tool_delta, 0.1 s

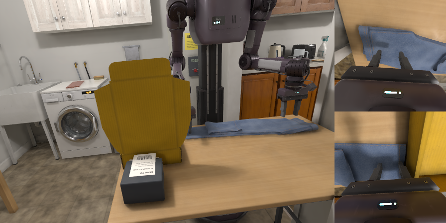R 48 421 827, 0 100 0, -100 0 -10, 46. L 540 361 811, 0 100 0, -100 0 -9, 50. Base. Camera 436, -3 35 94, 100 8 0

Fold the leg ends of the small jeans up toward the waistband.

R500499502500500500494 L500500500 B500500500
